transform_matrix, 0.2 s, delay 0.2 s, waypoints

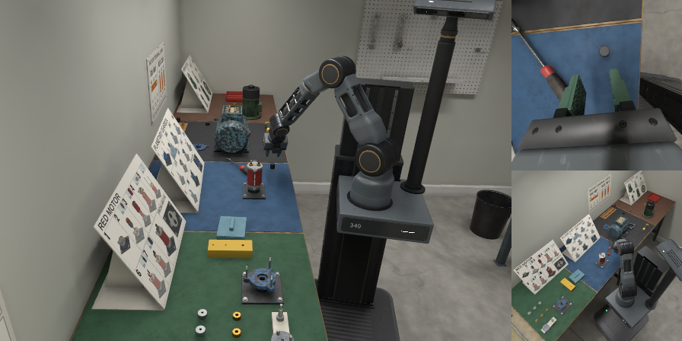R -253 -388 107, -50 -17 -85, -29 96 -2, 38. Base. Camera 1385 -215 840, -88 -13 -45, -16 99 4
matrix: -0.817 -0.293 -0.496 -0.253 -0.242 0.956 -0.166 -0.388 0.523 -0.016 -0.852 0.107; gripper: 0.038
base: 0.000 0.000 0.000

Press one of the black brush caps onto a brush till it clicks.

matrix: -0.735 -0.253 -0.629 -0.265 -0.194 0.967 -0.163 -0.387 0.649 0.003 -0.761 0.089
